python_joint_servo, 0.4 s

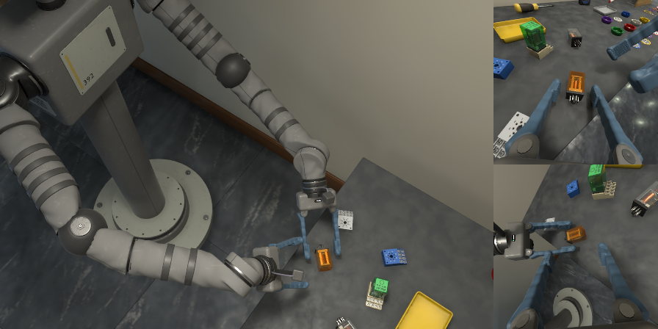R joints 78 25 -91 50 -76 56 -37, 761 -107 89, 30 59 -75, 59 -73 -34, 94. L joints 51 2 -35 43 -128 48 -58, 790 -28 28, 54 -63 -56, -76 -65 0, 64. Camera 891 -479 1323, -28 38 -88, 84 54 -3
right.servo_j([1.365, 0.433, -1.593, 0.867, -1.331, 0.981, -0.647])
right.gripper.move(0.094)
left.servo_j([0.897, 0.038, -0.617, 0.746, -2.238, 0.842, -1.013])
left.gripper.move(0.064)

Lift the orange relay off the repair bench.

right.servo_j([1.365, 0.432, -1.592, 0.866, -1.330, 0.982, -0.649])
left.servo_j([0.914, 0.014, -0.611, 0.684, -2.216, 0.824, -1.053])
left.gripper.move(0.017)
